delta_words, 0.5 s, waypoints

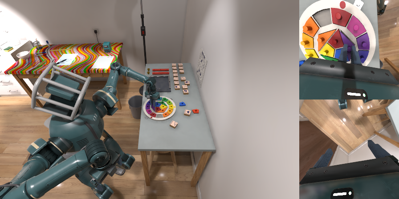R -197 684 250, 0 100 0, 53 0 85, 110. L -13 924 885, 4 99 -16, -86 11 50, 12. Base. Camera 967, -3 70 71, 100 4 0

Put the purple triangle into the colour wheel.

L left 1 down 6 tipleft 3 close 12 B500500500
